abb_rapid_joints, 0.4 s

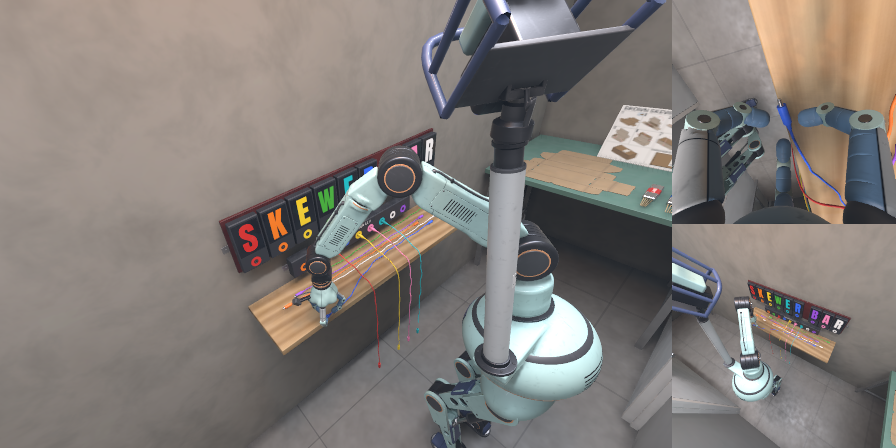R joints -42 43 96 -11 34 95, 375 366 819, 2 1 -100, 72 -70 1, 35, tips 0 -26 133, 23 12 133, -22 12 133. Torso joints 271. Base. Camera -244 711 1661, 68 -47 -56, -62 -78 -10
MoveAbsJ [-42.3,43.2,96.0,-10.6,33.8,94.8], vmax, fine, tool0;
g_MoveTo 35.5;
Set_thumb [0.0,-25.7,132.5];
Set_index [22.6,12.4,132.9];
Set_middle [-22.5,12.5,132.5];
Set_torso [271.2];
Set_base [0.0,0.0,0.0];

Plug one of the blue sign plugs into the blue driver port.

MoveAbsJ [-42.9,40.0,103.3,-18.8,23.7,87.7], vmax, fine, tool0;
g_MoveTo 35.7;
Set_thumb [0.0,-25.6,132.5];
Set_index [23.4,13.3,132.9];
Set_middle [-22.5,12.7,133.1];
Set_base [0.3,0.0,0.0];
